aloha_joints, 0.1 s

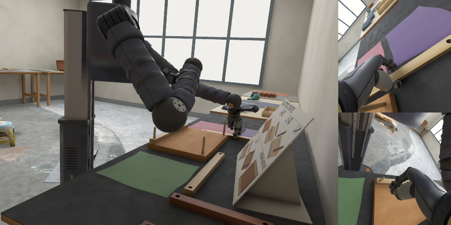R joints 33 33 -53 132 79 -89 -40, 262 -41 963, -1 0 -100, -51 86 0, 0, tips 15 41 124, 23 50 125, 6 50 125, -10 41 61, -22 40 55. L joints 53 15 -67 59 17 -89 103, 643 199 819, 0 0 -100, -49 -87 0, 29, tips 15 -25 124, 24 -69 125, 6 -69 125, -10 -40 66, -21 -39 59. Torso joints 761. Base. Camera 185 -1035 1160, 8 98 -19, 100 -6 8
[0.924, 0.265, -1.161, 1.026, 0.300, -1.553, 1.799, 0.30, 0.015, -0.025, 0.124, 0.024, -0.069, 0.125, 0.006, -0.069, 0.125, -0.010, -0.040, 0.066, -0.021, -0.039, 0.059, 0.581, 0.575, -0.922, 2.308, 1.374, -1.557, -0.694, 0.00, 0.015, 0.041, 0.124, 0.023, 0.050, 0.125, 0.006, 0.050, 0.125, -0.010, 0.041, 0.061, -0.022, 0.040, 0.055, 0.761, 0.000, 0.000, 0.000]

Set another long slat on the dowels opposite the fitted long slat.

[0.924, 0.265, -1.161, 1.026, 0.300, -1.553, 1.798, 0.12, 0.015, -0.028, 0.124, 0.024, -0.065, 0.125, 0.006, -0.065, 0.125, -0.010, -0.040, 0.066, -0.021, -0.039, 0.059, 0.581, 0.575, -0.922, 2.308, 1.375, -1.557, -0.694, 0.00, 0.014, 0.043, 0.122, 0.023, 0.048, 0.125, 0.006, 0.049, 0.125, -0.010, 0.041, 0.060, -0.021, 0.040, 0.055, 0.761, 0.000, 0.000, 0.000]
